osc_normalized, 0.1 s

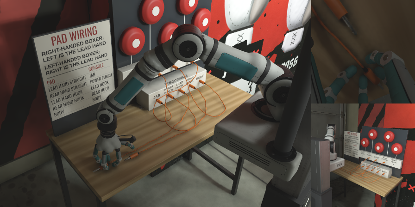R 523 408 16, 0 4 -100, 11 99 4, 104, tips 0 -119 127, 19 -7 146, 18 25 147, -18 25 147, -19 -6 147. Base. Camera -245 955 942, 56 -61 -56, -73 -68 1

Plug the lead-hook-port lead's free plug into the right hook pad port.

[0.000, 0.000, 0.000, 0.000, 0.000, 0.000, -0.23, 0.000, 0.000, 0.000, -0.044, 0.019, 0.000, -0.032, -0.041, 0.000, 0.031, -0.043, 0.000, 0.043, 0.013, 0.000, 0.000, 0.000, 0.000]
